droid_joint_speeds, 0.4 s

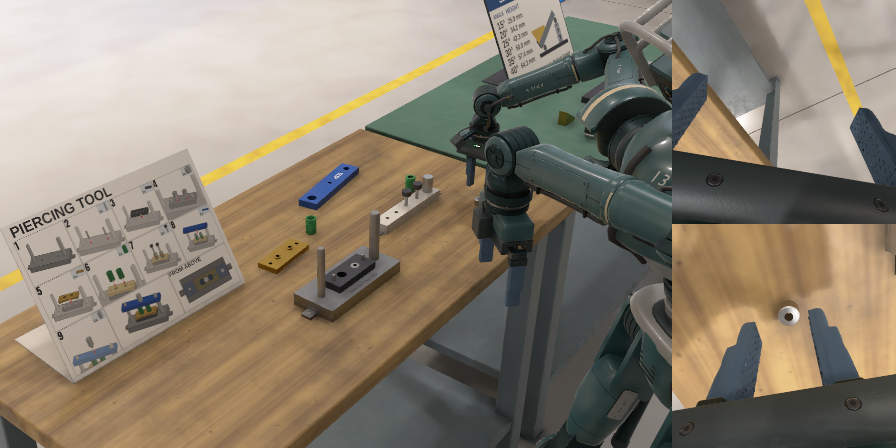R joints 73 119 -99 105 -88 65 -56, 180 -600 62, 0 0 -100, 65 -76 0, 37. L joints 127 34 -107 107 -60 87 -113, 400 116 299, 0 0 -100, 0 100 0, 110. Torso joints 464. Base. Camera 837 1180 1052, -15 -85 -51, -98 17 0

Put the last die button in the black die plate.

[0.05, -0.06, -0.17, -0.08, -0.03, -0.11, -0.06, 0.66, -0.01, 0.00, -0.01, 0.01, -0.01, -0.02, 0.01, 0.00, 0.009, 0.000, 0.000, 0.000]
